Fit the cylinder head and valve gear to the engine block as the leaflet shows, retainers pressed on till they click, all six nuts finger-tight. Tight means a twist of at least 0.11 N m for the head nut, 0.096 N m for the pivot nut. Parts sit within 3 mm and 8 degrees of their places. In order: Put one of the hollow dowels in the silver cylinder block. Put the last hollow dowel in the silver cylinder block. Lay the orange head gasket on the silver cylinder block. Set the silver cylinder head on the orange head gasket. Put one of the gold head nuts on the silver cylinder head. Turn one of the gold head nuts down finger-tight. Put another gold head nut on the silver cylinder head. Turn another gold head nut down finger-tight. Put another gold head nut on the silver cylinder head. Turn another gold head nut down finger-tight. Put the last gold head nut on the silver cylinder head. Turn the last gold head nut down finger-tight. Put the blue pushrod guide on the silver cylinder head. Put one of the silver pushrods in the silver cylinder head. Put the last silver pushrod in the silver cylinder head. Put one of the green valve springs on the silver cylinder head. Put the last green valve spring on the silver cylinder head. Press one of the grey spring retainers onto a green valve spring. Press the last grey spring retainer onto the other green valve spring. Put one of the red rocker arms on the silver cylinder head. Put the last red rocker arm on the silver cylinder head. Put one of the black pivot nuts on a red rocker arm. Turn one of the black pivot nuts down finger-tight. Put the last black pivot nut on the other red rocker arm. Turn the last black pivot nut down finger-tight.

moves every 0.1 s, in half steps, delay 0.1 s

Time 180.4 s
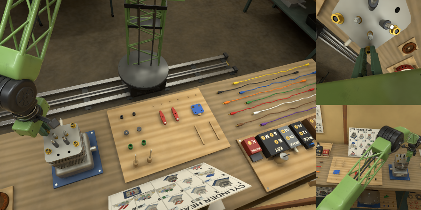C558 R416670320500600500482500402012e448553417

R500500500500582500500
R500500500500582500500
R500500500500582500500
R500500500500582500500
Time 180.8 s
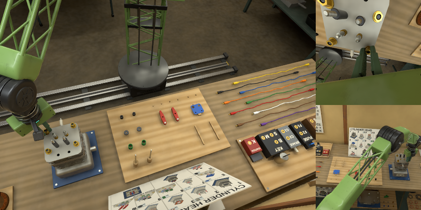C558 R416670320500600500428500431012e448553417

R500500500500582500500
R500500500500582500500
R500500500500582500500
R500500500500582500500
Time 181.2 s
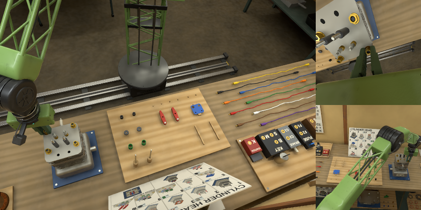C558 R416670320500600500401500486012e448553417

R500500500500582500500
R500500500500582500500
R500500500500580500500
R500500500500580500500
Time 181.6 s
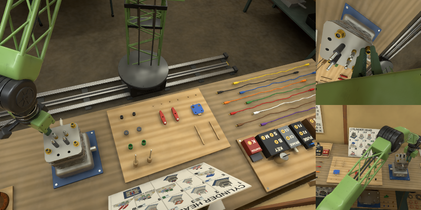C558 R416670320500600500412500547012e448553417

R500500500500582500500
R500500500500582500500
R500500500500582500500
R500500500500582500500
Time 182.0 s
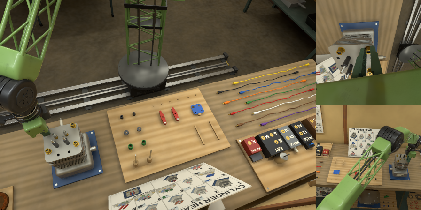C558 R416670320500600500462500593012e448553417

R500500500500582500500
R500500500500582500500
R500500500500582500500
R500500500500582500500
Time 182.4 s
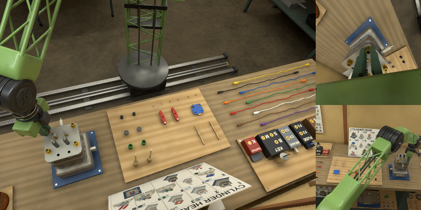C558 R416670320500600500516500599012e448553417

R500500500500582500500
R500500500500582500500
R500500500500582500500
R500500500500582500500
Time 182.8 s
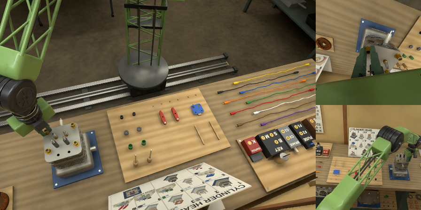C558 R416670320500600500571500571012e448553417

R500500500500582500500
R500500500500582500500
R500500500500582500500
R500500500500576500500
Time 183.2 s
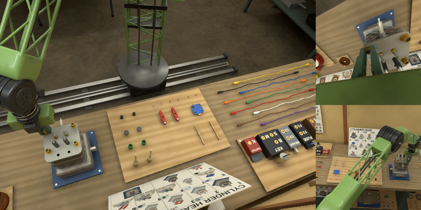C558 R416670320500600500599500516012e448553417

R500500500500546500500
R500500500500516500500
hold
hold
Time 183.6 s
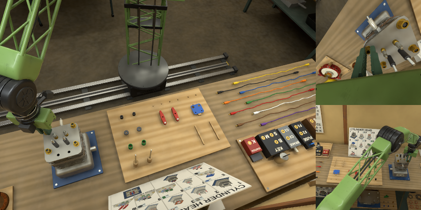C558 R416670320500600500599500487012e448553417

R500500500500500500515
R500500500500500500505
hold
hold
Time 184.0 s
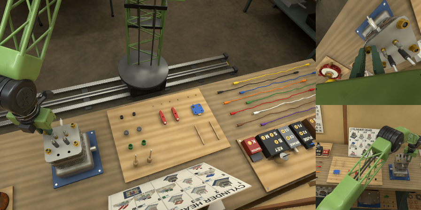C558 R416670320500600500599500487017e448553417

R500500500500494500500
R500500500500466500500
R500500500500434500500
R500500500500420500500
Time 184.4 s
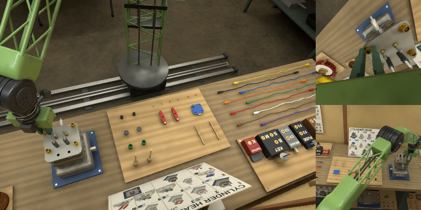C558 R416670320500600500600500505017e448553417

R500500500500418500500
R500500500500418500500
R500500500500418500500
R500500500500418500500
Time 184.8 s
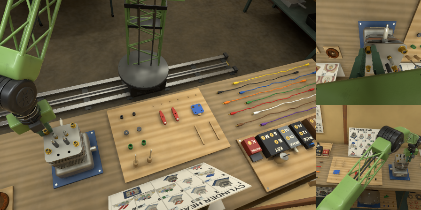C558 R416670320500600500573500569017e448553417

R500500500500418500500
R500500500500418500500
R500500500500418500500
R500500500500418500500
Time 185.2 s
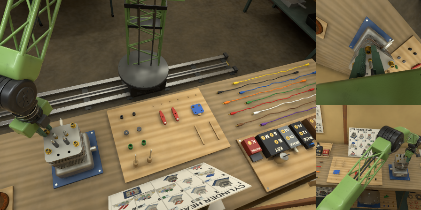C558 R416670320500600500526500596017e448553417

R500500500500418500500
R500500500500420500500
R500500500500420500500
R500500500500418500500
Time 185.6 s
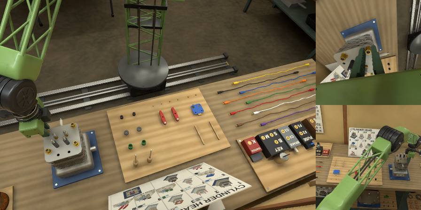C558 R416670320500600500466500594017e448553417

R500500500500418500500
R500500500500418500500
R500500500500418500500
R500500500500418500500
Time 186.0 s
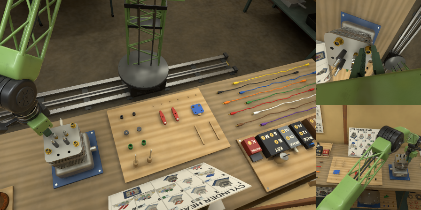C558 R416670320500600500417500556017e448553418

R500500500500418500500
R500500500500418500500
R500500500500418500500
R500500500500418500500
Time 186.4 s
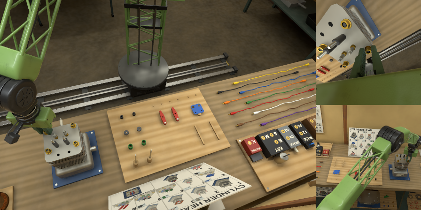C558 R416670320500600500400500497017e448553418

R500500500500418500500
R500500500500420500500
R500500500500420500500
R500500500500418500500
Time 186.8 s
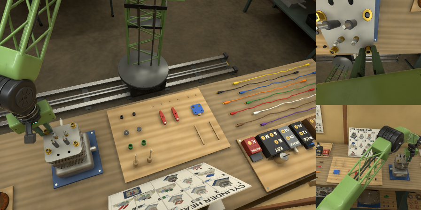C558 R416670320500600500425500434017e448553417

R500498500500418500500
R500498500500418500500
R500500500500418500500
R500502500500418500500
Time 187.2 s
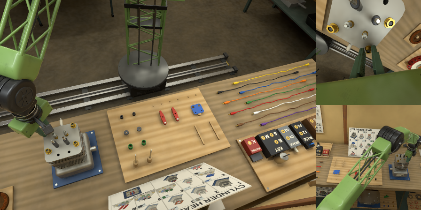C558 R416670320500600500471500404017e448553417

R500500500500418500500
R500498500498418501500
R500500500498434501500
R500500500500466500500
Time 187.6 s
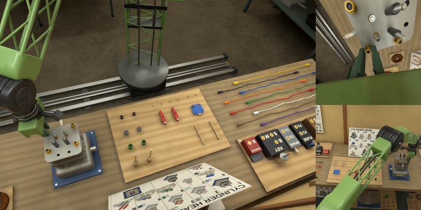C558 R416670320500600500531500405017e448553418

hold
hold
hold
R500500500500500500483
hold
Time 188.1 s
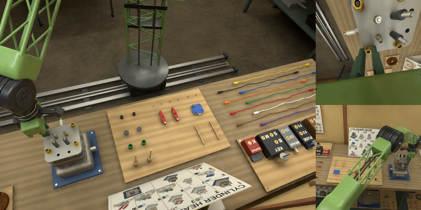C558 R416670320500600500539500408017e448553417

hold
R500500500
hold
hold
R500500500500516500500
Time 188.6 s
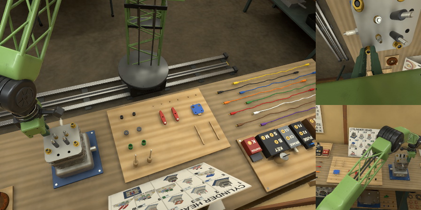C558 R416670320500600500539500408012e448553417

R500500500500550500500
R500500500500574500500
R500500500500580500500
R500500500500582500500
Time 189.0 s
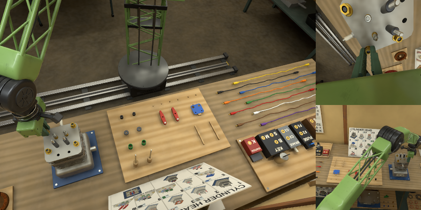C558 R416670320500600500508500400012e448553417

R500500500500582500500
R500500500500582500500
R500500500500582500500
R500500500500582500500
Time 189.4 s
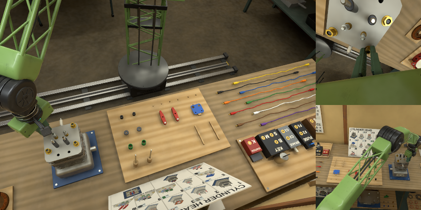C558 R416670320500600500448500414012e448553417

R500500500500582500500
R500500500500582500500
R500500500500582500500
R500500500500582500500
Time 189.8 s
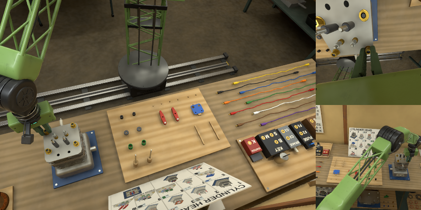C558 R416670320500600500408500461012e448553417

R500500500500582500500
R500500500500582500500
R500500500500582500500
R500500500500580500500
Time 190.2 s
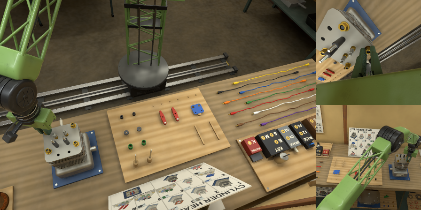C558 R416670320500600500402500522012e448553417

R500500500500580500500
R500500500500582500500
R500500500500582500500
R500500500500582500500
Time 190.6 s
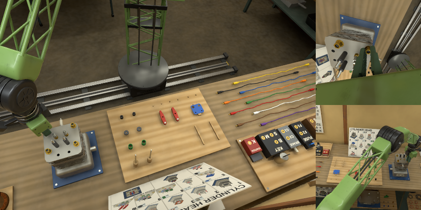C558 R416670320500600500433500574012e448553417

R500500500500582500500
R500500500500582500500
R500500500500582500500
R500500500500582500500
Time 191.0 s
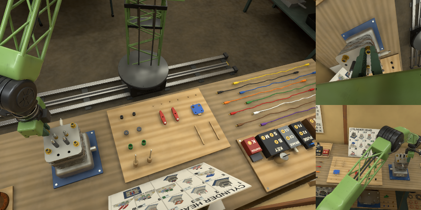C558 R416670320500600500497500600012e448553417

R500500500500582500500
R500500500500582500500
R500500500500582500500
R500500500500582500500
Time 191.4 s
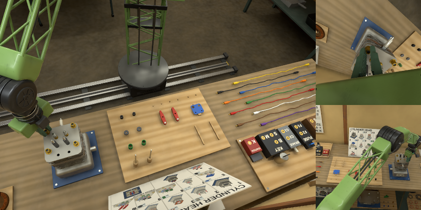C558 R416670320500600500549500587012e448553417

R500500500500582500500
R500500500500582500500
R500500500500582500500
R500500500500582500500
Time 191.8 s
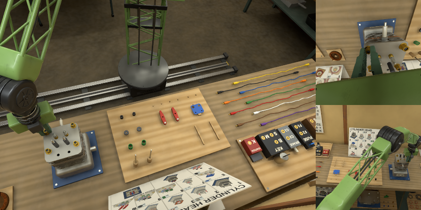C558 R416670320500600500594500534012e448553417

R500500500500580500500
R500500500500554500500
hold
hold
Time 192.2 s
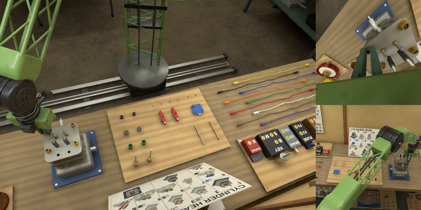C558 R416670320500600500599500489012e448553417

R500500500500500500515
R500500500500500500505
hold
hold
